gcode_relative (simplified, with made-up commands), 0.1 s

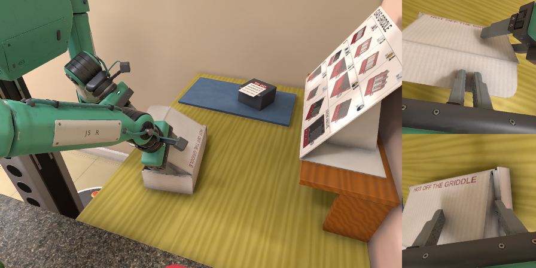R 550 -88 108, 20 52 -83, 10 -86 -51, 79. L 434 -36 165, 65 7 -76, 11 -99 1, 12. Base. Camera 771 -601 617, -21 76 -61, 96 27 0

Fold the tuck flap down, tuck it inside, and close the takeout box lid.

T1 G91 G1 X0.0 Y0.0 Z0.0 A0.0 B0.0 C0.0 S80.2
T2 G91 G1 X2.2 Y-0.3 Z-8.1 A0.0 B0.0 C0.0 S11.8
